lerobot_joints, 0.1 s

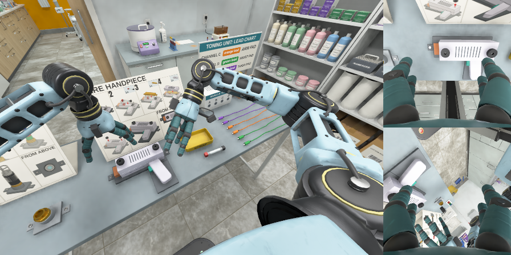R joints 74 60 -66 108 -50 85 77, 380 -122 198, -35 65 -68, -76 23 61, 112, tips 19 -66 131, 19 66 131, -19 66 131, -19 -66 131. L joints 88 20 -76 86 -93 103 -25, 489 48 168, 0 0 -100, 0 -100 0, 112, tips 19 66 131, 19 -66 131, -19 -66 131, -19 66 131. Torso joints 693. Base. Camera 125 -41 535, 61 -34 -72, -49 -87 0
{"right_j1.pos": 74.2, "right_j2.pos": 60.0, "right_j3.pos": -66.4, "right_j4.pos": 108.5, "right_j5.pos": -50.1, "right_j6.pos": 85.0, "right_j7.pos": 77.1, "right_grip.pos": 100, "right_thumb_x.pos": 18.6, "right_thumb_y.pos": -66.0, "right_thumb_z.pos": 131.1, "right_index_x.pos": 18.6, "right_index_y.pos": 66.0, "right_index_z.pos": 131.1, "right_middle_x.pos": -18.6, "right_middle_y.pos": 66.0, "right_middle_z.pos": 131.1, "right_ring_x.pos": -18.6, "right_ring_y.pos": -65.9, "right_ring_z.pos": 131.1, "left_j1.pos": 88.3, "left_j2.pos": 20.3, "left_j3.pos": -75.9, "left_j4.pos": 86.0, "left_j5.pos": -92.7, "left_j6.pos": 103.4, "left_j7.pos": -24.8, "left_grip.pos": 100, "left_thumb_x.pos": 18.6, "left_thumb_y.pos": 66.1, "left_thumb_z.pos": 131.0, "left_index_x.pos": 18.6, "left_index_y.pos": -66.1, "left_index_z.pos": 131.0, "left_middle_x.pos": -18.6, "left_middle_y.pos": -66.1, "left_middle_z.pos": 131.0, "left_ring_x.pos": -18.6, "left_ring_y.pos": 66.2, "left_ring_z.pos": 131.0, "t1.pos": 693.4, "forward.pos": 0.0, "left.pos": 0.0, "turn_left.pos": 0.0}

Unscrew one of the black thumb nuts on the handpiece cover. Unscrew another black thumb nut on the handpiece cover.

{"right_j1.pos": 81.3, "right_j2.pos": 53.0, "right_j3.pos": -71.8, "right_j4.pos": 108.1, "right_j5.pos": -70.8, "right_j6.pos": 93.3, "right_j7.pos": 93.4, "right_grip.pos": 100, "right_thumb_x.pos": 18.6, "right_thumb_y.pos": -65.8, "right_thumb_z.pos": 131.2, "right_index_x.pos": 18.6, "right_index_y.pos": 65.7, "right_index_z.pos": 131.2, "right_middle_x.pos": -18.6, "right_middle_y.pos": 65.7, "right_middle_z.pos": 131.2, "right_ring_x.pos": -18.6, "right_ring_y.pos": -65.7, "right_ring_z.pos": 131.2, "left_j1.pos": 88.3, "left_j2.pos": 20.3, "left_j3.pos": -75.8, "left_j4.pos": 86.1, "left_j5.pos": -92.6, "left_j6.pos": 103.5, "left_j7.pos": -24.7, "left_grip.pos": 100, "left_thumb_x.pos": 18.6, "left_thumb_y.pos": 66.1, "left_thumb_z.pos": 131.0, "left_index_x.pos": 18.6, "left_index_y.pos": -66.1, "left_index_z.pos": 131.0, "left_middle_x.pos": -18.6, "left_middle_y.pos": -66.1, "left_middle_z.pos": 131.0, "left_ring_x.pos": -18.6, "left_ring_y.pos": 66.2, "left_ring_z.pos": 131.0, "t1.pos": 692.8, "forward.pos": 0.1, "left.pos": -0.1, "turn_left.pos": 0.0}
